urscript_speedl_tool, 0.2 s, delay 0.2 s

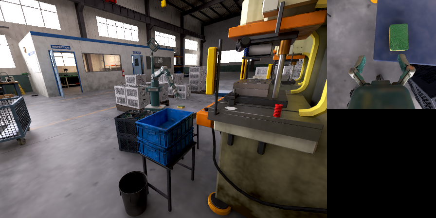R 229 461 2009, 46 79 -39, -67 3 -74, 70. Base. Camera 1174, -1 29 96, 100 4 0

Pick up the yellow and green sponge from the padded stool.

speedl(in_tool([0.017, 0.088, 0.098, -0.05, 0.19, -0.04]), a=5)
rq_move(0)
set_base([0.000, 0.000, 0.00])
